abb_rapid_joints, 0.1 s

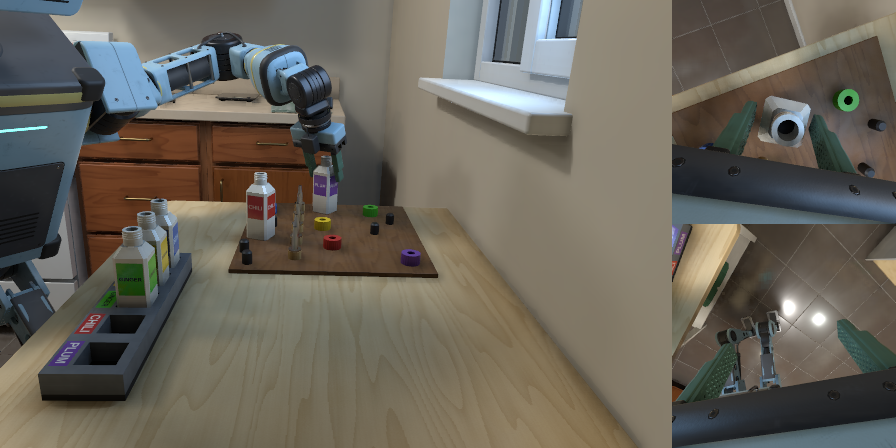R joints 153 62 -78 124 -56 112 -110, 358 -279 1041, 0 0 -100, 0 -100 0, 110. L joints 64 108 -35 115 83 -88 -68, 353 604 879, -4 37 -93, 99 10 0, 58. Torso joints 294. Base. Camera 1062 -317 1153, -56 76 -32, 80 60 4
T_ROB_R: MoveAbsJ [152.5,62.3,-77.9,124.1,-56.2,111.7,-110.1], vmax, fine, tool0;
T_ROB_R: g_MoveTo 110.0;
T_ROB_L: MoveAbsJ [63.8,108.4,-34.6,115.2,82.6,-88.2,-67.9], vmax, fine, tool0;
T_ROB_L: g_MoveTo 58.3;
Set_torso [294.2];
Set_base [0.0,0.0,0.0];

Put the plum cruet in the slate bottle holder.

T_ROB_L: g_MoveTo 29.3;
